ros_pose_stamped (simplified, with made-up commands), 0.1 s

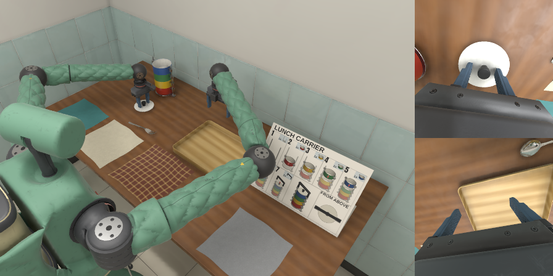R 878 41 949, 0 0 -100, 0 -100 0, 110. L 784 523 805, 0 0 -100, -100 0 0, 50. Base. Camera -102 -771 1931, 55 49 -68, 67 -75 -1
right_pose: {position: {x: 0.8781, y: 0.0406, z: 0.9486}, orientation: {x: 1.000, y: 0.000, z: 0.000, w: 0.001}}
right_gripper: {position: 0.1100}
left_pose: {position: {x: 0.7837, y: 0.5227, z: 0.8051}, orientation: {x: -0.709, y: 0.706, z: 0.002, w: 0.000}}
left_gripper: {position: 0.0504}
base: {forward: 0.0000, left: 0.0000, turn_left: 0.000}

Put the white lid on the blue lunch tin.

right_pose: {position: {x: 0.8779, y: 0.0405, z: 0.9487}, orientation: {x: 1.000, y: 0.000, z: 0.000, w: 0.001}}
left_pose: {position: {x: 0.7833, y: 0.5222, z: 0.8060}, orientation: {x: -0.712, y: 0.702, z: 0.002, w: 0.000}}
left_gripper: {position: 0.0104}
